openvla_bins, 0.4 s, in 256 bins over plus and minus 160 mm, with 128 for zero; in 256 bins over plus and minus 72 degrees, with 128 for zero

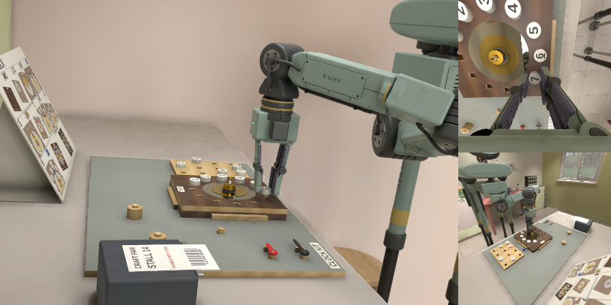R 75 62 1117, -12 97 23, 98 7 20, 21. Base. Camera 383, 11 -97 -24

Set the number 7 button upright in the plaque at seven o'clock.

126 147 132 128 128 128 1 128 128 128
